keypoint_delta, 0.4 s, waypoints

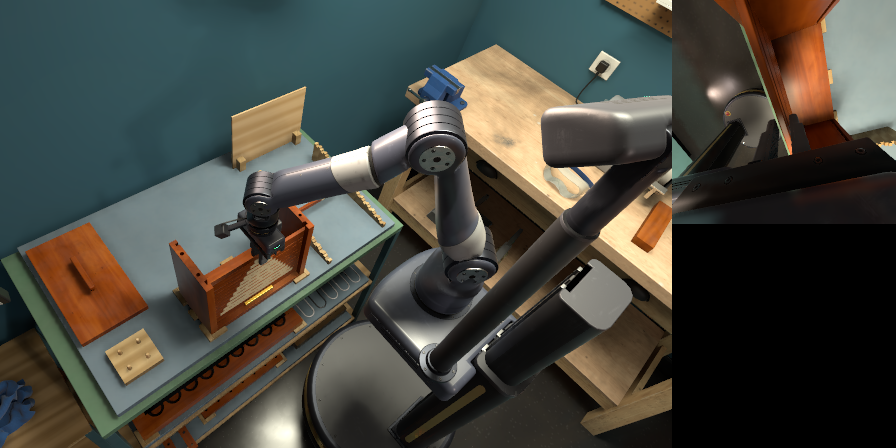R -23 904 560, 0 100 0, -67 0 75, 18. Base. Camera 1146, 14 79 59, 99 -17 0

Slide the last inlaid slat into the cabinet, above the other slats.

R506458513500500500500500500 B500500500
